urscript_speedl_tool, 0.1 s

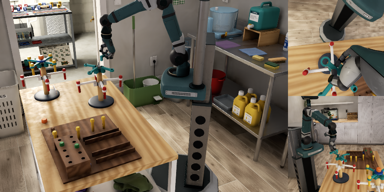R -253 672 1850, -57 78 27, 70 62 -35, 4, tips 18 32 107, 18 59 108, 6 44 65. Base. Camera 978, 0 46 89, 100 0 0

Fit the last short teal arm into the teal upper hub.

speedl(in_tool([0.013, 0.054, 0.095, 0.08, 0.01, 0.05]), a=5)
rq_move(255)
set_thumb([0.000, 0.000, 0.000])
set_index([0.000, 0.000, 0.000])
set_middle([0.000, 0.000, 0.000])
set_base([0.000, 0.000, 0.00])
